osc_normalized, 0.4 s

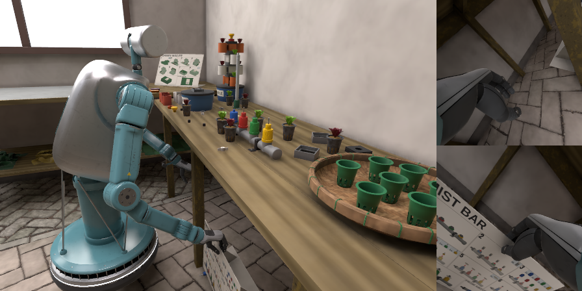R 447 -326 287, 29 -3 -96, 95 -9 29, 0, tips 14 40 124, 23 51 125, 6 52 125. L 477 194 355, 14 -9 -99, -86 49 -17, 33, tips 15 -23 124, 24 -71 126, 6 -71 126. Base. Camera 101 -1128 1078, 36 87 -34, 92 -38 1

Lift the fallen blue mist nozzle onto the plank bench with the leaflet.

[0.037, -0.045, 0.133, 0.006, 0.020, 0.036, 1.00, 0.000, 0.000, 0.000, 0.000, 0.000, 0.000, 0.000, 0.000, 0.000, 0.000, 0.000, 0.000, 0.000, 0.000, 0.000, 0.29, 0.000, 0.000, 0.000, 0.000, 0.000, 0.000, 0.000, 0.000, 0.000, 0.000, 0.000, 0.000]
